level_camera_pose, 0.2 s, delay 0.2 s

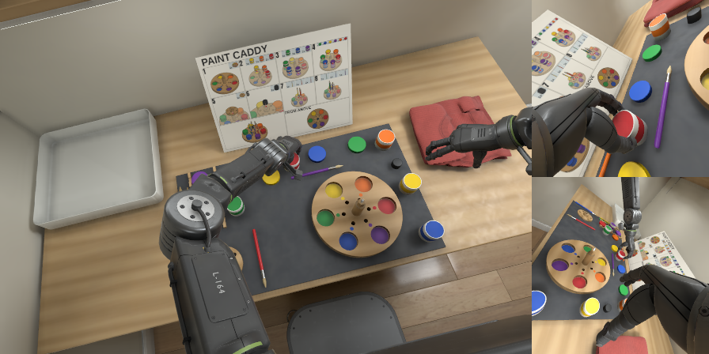R 360 680 320, 0 100 0, -96 0 30, 81, tips 13 -11 103, 20 89 104, 5 90 105, -9 34 56, -18 32 50. L -2 841 419, 0 100 0, -46 0 -89, 41, tips 13 -11 105, 20 -65 105, 6 -66 105, -8 -34 53, -17 -33 48. Base. Camera 894, -8 91 40, 100 9 0
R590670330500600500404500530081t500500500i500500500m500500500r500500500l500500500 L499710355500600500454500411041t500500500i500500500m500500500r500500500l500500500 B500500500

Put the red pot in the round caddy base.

L509702354500600500452500412026t501481497i499509499m500511497r500500498l500500498
